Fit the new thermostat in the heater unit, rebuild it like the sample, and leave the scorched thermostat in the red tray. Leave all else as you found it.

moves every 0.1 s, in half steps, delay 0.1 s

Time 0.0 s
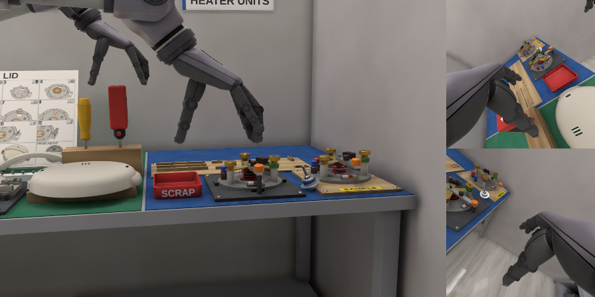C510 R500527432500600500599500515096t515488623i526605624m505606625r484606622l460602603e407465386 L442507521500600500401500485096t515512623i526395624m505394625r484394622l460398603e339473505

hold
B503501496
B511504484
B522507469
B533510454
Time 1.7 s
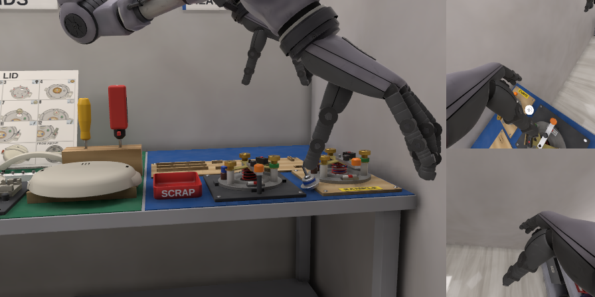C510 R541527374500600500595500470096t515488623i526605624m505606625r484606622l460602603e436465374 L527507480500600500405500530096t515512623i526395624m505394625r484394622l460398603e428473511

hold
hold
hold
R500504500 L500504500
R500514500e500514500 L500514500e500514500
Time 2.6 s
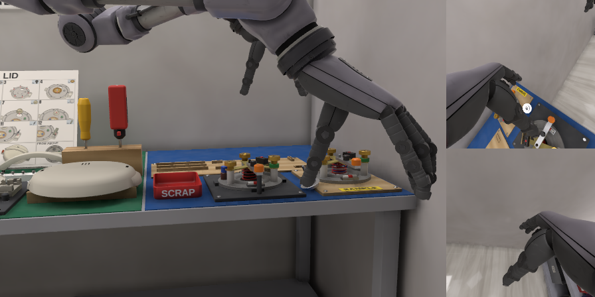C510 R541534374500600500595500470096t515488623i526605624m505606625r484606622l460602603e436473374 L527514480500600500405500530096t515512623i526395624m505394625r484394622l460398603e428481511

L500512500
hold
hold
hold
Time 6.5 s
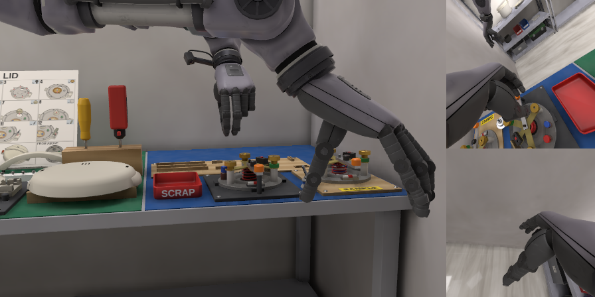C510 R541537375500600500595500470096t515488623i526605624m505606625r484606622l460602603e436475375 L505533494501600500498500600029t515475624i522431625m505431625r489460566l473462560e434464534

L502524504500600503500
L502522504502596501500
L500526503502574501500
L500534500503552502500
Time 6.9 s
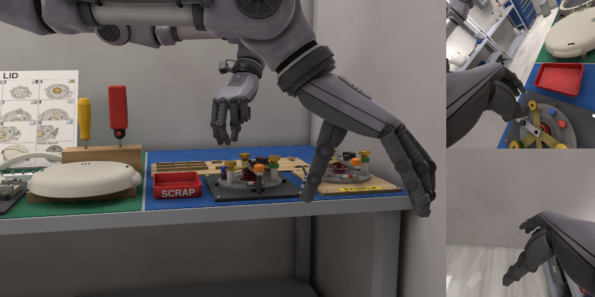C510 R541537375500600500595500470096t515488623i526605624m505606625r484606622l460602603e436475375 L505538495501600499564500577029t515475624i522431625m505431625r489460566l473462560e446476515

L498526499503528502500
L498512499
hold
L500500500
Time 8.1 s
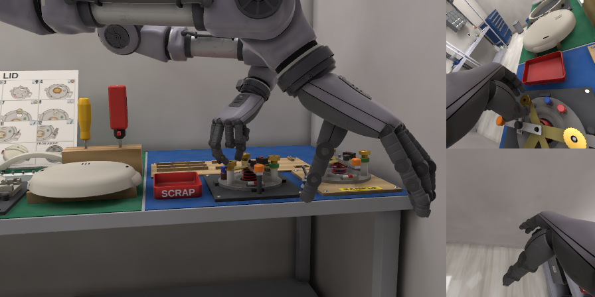C510 R541537375500600500595500470096t515488623i526605624m505606625r484606622l460602603e436475375 L506549494500600500576500565029t515475624i522431625m505431625r489460566l473462560e451479504

L500508500
hold
hold
Lt500497500i500503500m500503500
Lt500496500i500504500m500504500
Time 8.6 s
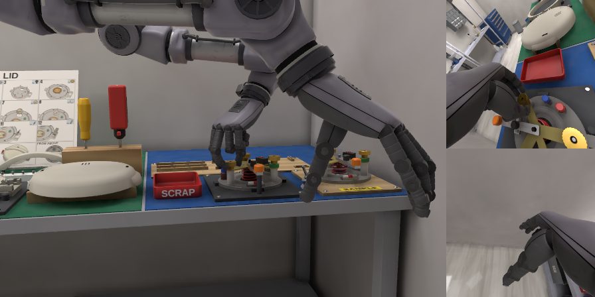C510 R541537375500600500595500470096t515488623i526605624m505606625r484606622l460602603e436475375 L506551494500600500576500565029t515475624i522431625m505431625r489460566l473462560e451479504

Lt500496500i500504500m500504500
L500500500500498500500t500501500i500504500m500504500
Li500504500m500504500
L500500500500496500500i500502500m500504500
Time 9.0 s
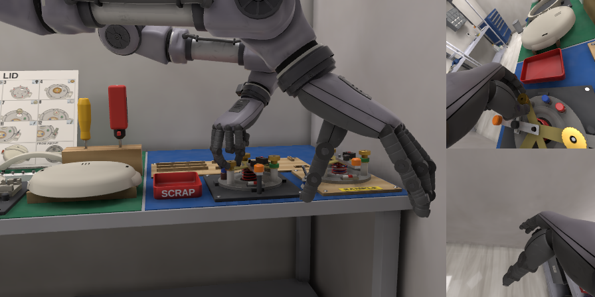C510 R541537375500600500595500470096t515488623i526605624m505606625r484606622l460602603e436475375 L506551494500600500576500565022t515474624i522436625m505437625r489460566l473462560e451479504

L502500501500490500500i500499500m500504500
L502500501500476500500t500498500i500501500m500499500
L502500501500444500500t501491498i500505498m500503498r500500498l500500498
L499500502500410500500t501484496i499509498m500507497r500500497
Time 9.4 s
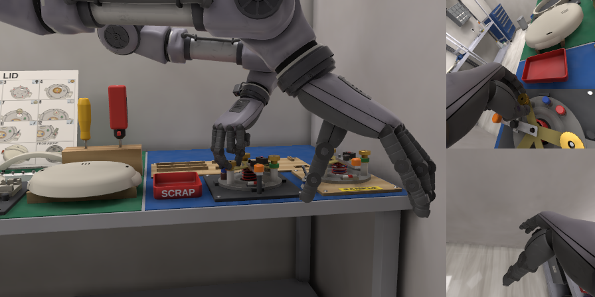C510 R541537374500600500595500470096t515488623i526605624m505606625r484606622l460602603e436475374 L506551494500600500566500575022t515474624i522436626m505438625r489460566l473462560e448478509

L499500502498394499500t502481494i499511496m500509496r500500497l500500497
L499500502498392499500i499511497r500500497
L500500500498388499500t503481495i499512497r500500497l500500498
L498500499498390499500m500508497r500500497l500500498
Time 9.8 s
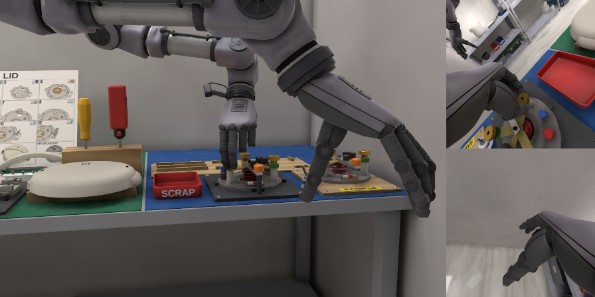C510 R541537375500600500595500470096t515488623i526605624m505606625r484606622l460602603e436475374 L506551495499600501493499600018t514471624i522437625m505440624r489460562l473462557e431473525

L497500500500394497500r500500497l500500498
L497500500500396497500t504481494i499511496r500499497l500500498
L497500498500398497500
L498500496500400497500r500499498l500499498
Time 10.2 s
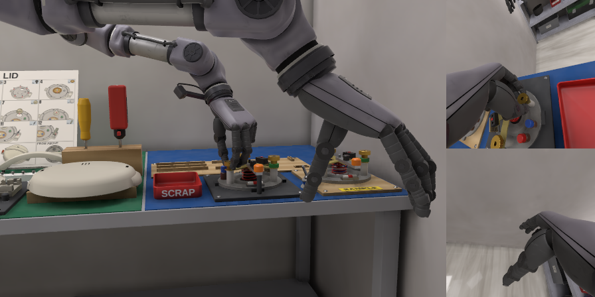C510 R541537375500600500595500470096t515488623i526605624m505606625r484606622l460602603e436475374 L506551495499600501425499566018t514471624i522437626m505440625r488459558l473462554e413475524

L498500496500396497500
L498500496500394497500
L498500496501390498500t505482494i499512496r500499499l500499498
L501500496501390498500
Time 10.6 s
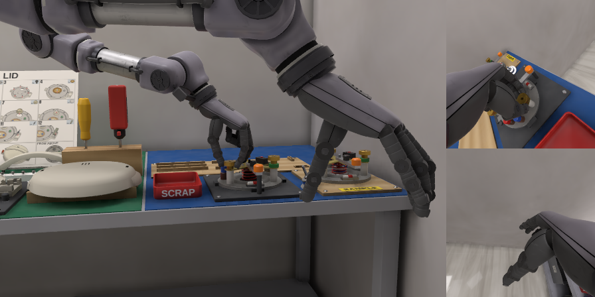C510 R541537375500600500595500470096t515488623i526605624m505606625r484606622l460602603e436475375 L506551495499600499400499494018t514471624i522437626m505439625r488458557l473461553e404484506

L501500496501390498500
L500498497503390500500
L501498496502390501500
L502498497500392500500
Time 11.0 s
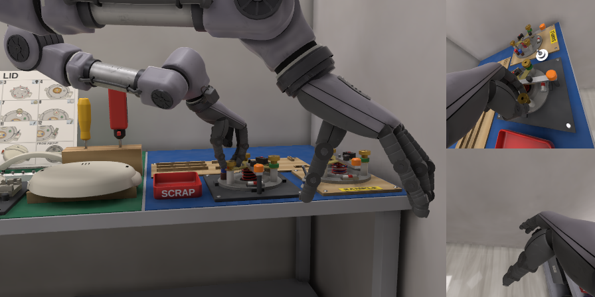C510 R540537375500600500595500470096t515488623i526605624m505606625r484606622l460602603e436475375 L505551495500600499436499423018t515471624i522437626m505440625r488458556l472461551e411490486

L502498497500390500500
L502498497502390501500
L504498498502390501500
L504498498502394501500
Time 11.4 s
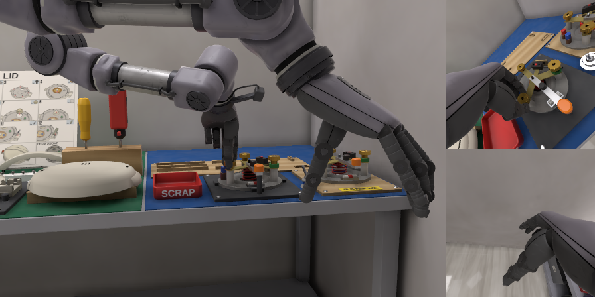C510 R540537375500600500595500470096t515488623i526605624m505606625r484606622l460602603e436475375 L505551495501600499512499401018t515471624i522437625m505440625r488458556l472461551e430491477

L503498500500422503500
L503498500500466503500
hold
hold
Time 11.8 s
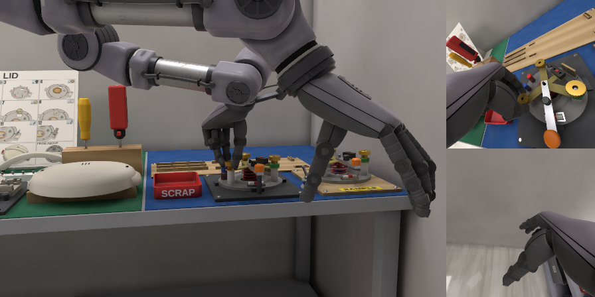C510 R540537375500600500595500470096t515488623i526605624m505606625r484606622l460602603e436475375 L506551494500600500554500416018t515472624i522437625m505440625r488458556l472461551e439489477

Lt502483495i499511496m500506497l500499500
L502498501500504500500t501492498i500505499m500503499
L502498501500514500500t500501500i500499500m500500501l500501500
L502498501500528500500m500499500l500501500
L502500501500558500500i500499500
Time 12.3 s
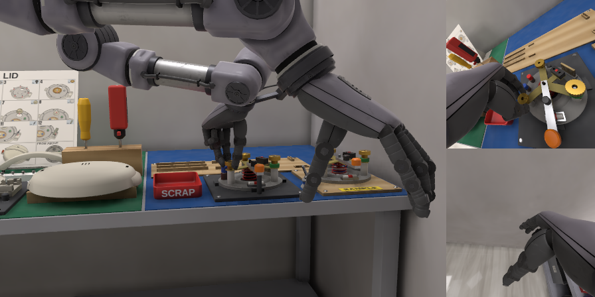C510 R540537375500600500595500470096t515488623i526605624m505606625r484606622l460602603e436475375 L506551494500600500547500412021t515473624i522436626m505439625r488458556l472461551e437489477

L500500500500590500500t500500499m500499499
L498500499500606500500t500502500i500498500m500499499
L500500500501606498500t500504500i500497500m500497500
L500500500500608497500t500503500m500497500
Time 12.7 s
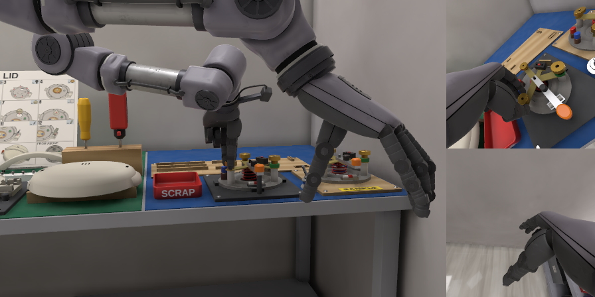C510 R540537375500600500595500470096t515488623i526605624m505606625r484606622l460602603e436475374 L506550495499600500483500402024t515475624i522434626m505437625r488458556l472461551e419491481

L498500499498606499500t500501500i500498500
L499500502500610500500t500498500m500497500r500502505l500501504
L499500502498608499500r500502506l501502505
L499500502498608499500r500502506l500502505
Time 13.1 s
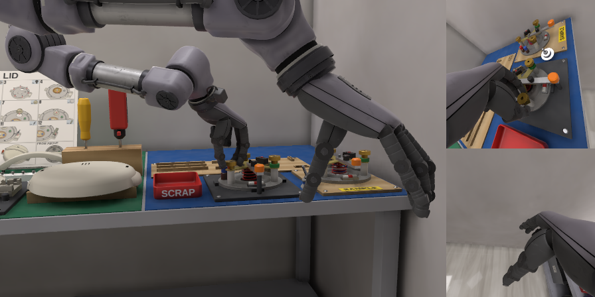C510 R540537375500600500595500470096t515488623i526605624m505606625r484606622l460602603e436475374 L506551494499600501417500444028t515476624i522432626m505434625r488459559l473462553e405487496

L500500500498608499500m500499501r500500505l500500505
L500500500497606500500r500500504
L500500500497604500500m500499500
L499498502497602500500l500500501
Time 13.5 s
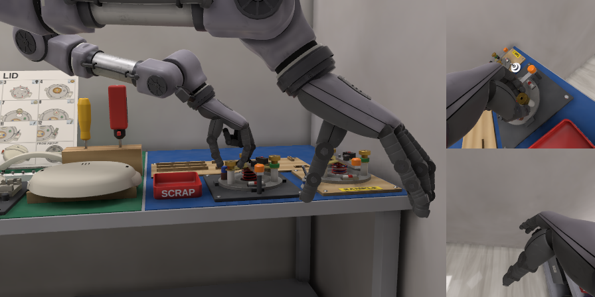C510 R540537375500600500595500470096t515488623i526605624m505606625r484606622l460602603e436475375 L506551494499600501402499521028t515475624i522432626m505432626r489460565l473462559e407479517

L500500500497598500500
L502500501499598502500
L500498500499602502500
L500496500498604503500
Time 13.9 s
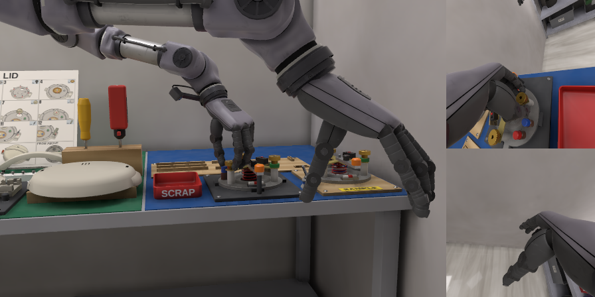C510 R540537375500600500595500470096t515488623i526605624m505606625r484606622l460602603e436475375 L506551495501600502443499582028t515475624i522432626m505431625r489460566l473462559e422472528

L501498498498606503500
L501498498498608503500
L500498497499610504500
L498498499499610504500
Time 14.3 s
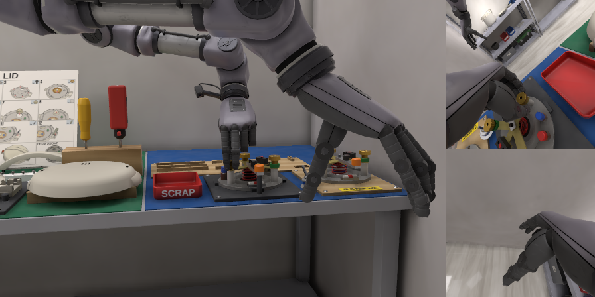C510 R541537375500600500595500470096t515488623i526605624m505606625r484606622l460602603e436475375 L506551495502600501518499598028t515475624i522432626m505431625r489460566l473462559e440476518

L501498498500608503500
L500498497500580503500
L498496496501538506500
hold
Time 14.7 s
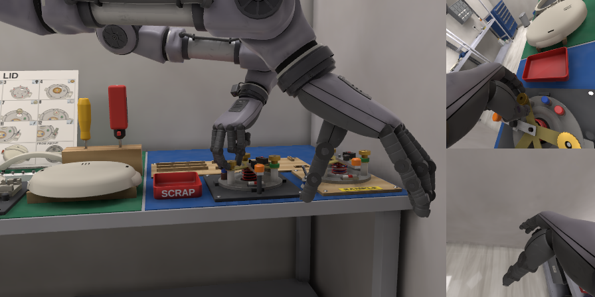C510 R541537374500600500595500470096t515488623i526605624m505606625r484606622l460602603e436475375 L506551494501600499575500566028t515475624i522432626m505431625r489460566l473462559e451479504

L500500500502500501500
hold
Lt500501500i500502499
Lt500498500i500505499m500503500
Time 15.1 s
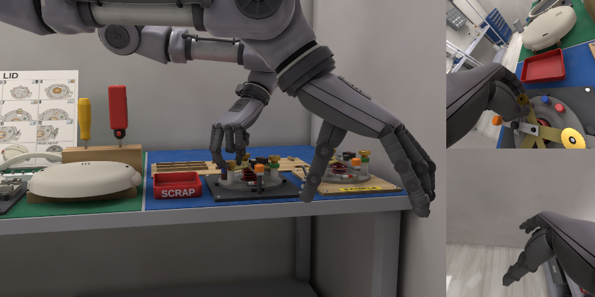C510 R541537375500600500595500470096t515488623i526605624m505606625r484606622l460602603e436475375 L506550494500600500575500566028t515475624i522432625m505431625r489460566l473462559e451479504

Lt500497501i500505500m500505500
L500500500500498500500
Lt500501500i500504500m500505500
L499500502500498500500i500499500m500505500
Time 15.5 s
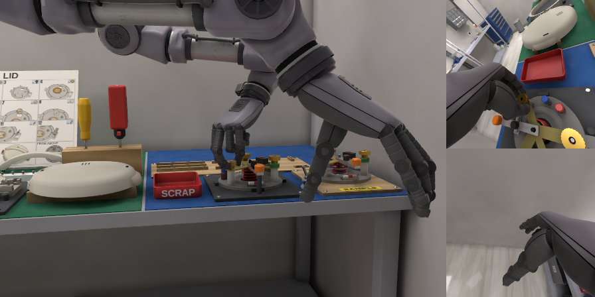C510 R541537375500600500595500470096t515488623i526605624m505606625r484606622l460602603e436475375 L506550494500600500575500566022t515474625i522437626m505436625r489460566l473462559e451479504

L500500500500498500500i500499500m500502500
L502500501500492500500t500493499i500503499m500501499
L502500501500484500500t501488498i500506499m500503498r500500497l500500497
L499500502500458500500t500493499i500504499m500502499
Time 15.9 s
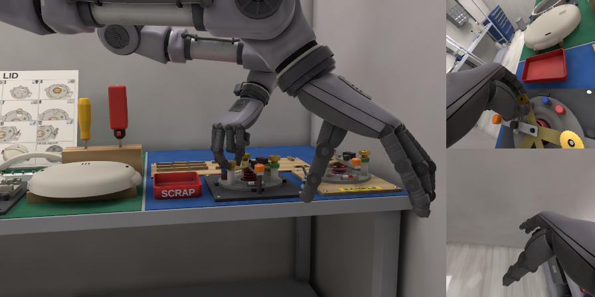C510 R541537375500600500595500470096t515488623i526605624m505606625r484606622l460602603e436475375 L506550494500600500570500571020t515472624i522437625m505437625r489460565l473462559e450479506

L500500500500422500500t501493499i500504499m500504499r500500497
L499500502498398499500t501492498i500505498m500504498r500500497l500500498
L499500502498392499500t502491498m500505498l500500498
L499500502498390499500t502490497i499506498m500506497r500500497l500500498
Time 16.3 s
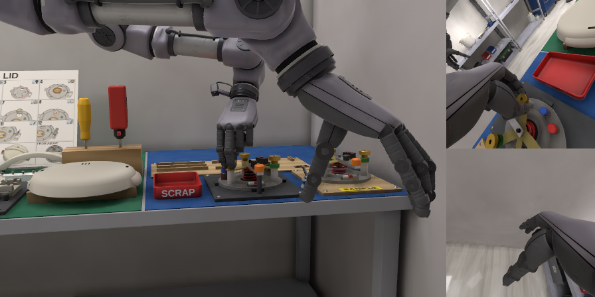C510 R541537375500600500595500470096t515488623i526605624m505606625r484606622l460602603e436475374 L506550494499600501510499600019t514471624i522437625m505437625r489460561l473462555e436475522

L500500500498392499500t502489497i499507498r500499497l500500498
L499500502500392497500t502488497l500499498
L499500502500394497500m500506498r500499498l500499498
L498500499500396497500r500499498l500499498
